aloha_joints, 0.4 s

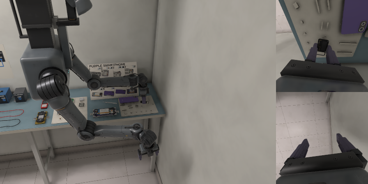R joints 18 -5 17 84 38 -99 34, 515 -317 56, 11 24 -97, 99 5 13, 94. L joints 29 -3 1 65 3 -88 -19, 618 218 58, 11 -5 -99, 28 96 -2, 32. Torso joints 561. Base. Camera 239 -1137 1106, 19 80 -56, 98 -21 3
[0.515, -0.052, 0.015, 1.130, 0.060, -1.538, -0.328, 0.34, 0.310, -0.079, 0.291, 1.467, 0.662, -1.732, 0.589, 1.00, 0.561, 0.000, 0.000, 0.000]

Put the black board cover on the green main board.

[0.299, 0.009, -0.187, 1.449, 0.373, -1.677, 0.071, 0.32, 0.309, -0.079, 0.291, 1.468, 0.662, -1.732, 0.589, 1.00, 0.561, 0.000, 0.000, 0.000]
